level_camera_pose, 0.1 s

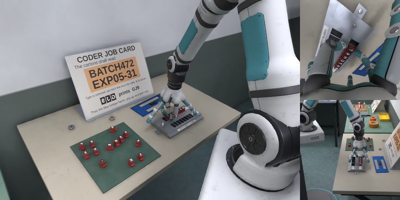R 120 564 751, -3 100 3, -32 -4 95, 91, tips 0 -23 146, 112 -36 129, 12 17 148, -69 95 129, -112 -36 129. Camera 604, 3 55 84, 100 -6 0
R530641438497600503468496595091t500500500i500500500m500500500r500500500l500500500

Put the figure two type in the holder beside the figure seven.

R526636435497600503468496595092
